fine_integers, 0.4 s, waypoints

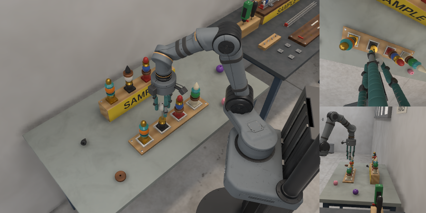R 448 -122 1016, 0 0 -100, 45 -89 0, 46. Base. Camera 276 707 2027, 14 -63 -76, -98 -22 0
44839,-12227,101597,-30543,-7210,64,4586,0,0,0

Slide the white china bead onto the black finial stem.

44946,-12179,100975,-30546,-7194,-70,4212,0,-3,-1
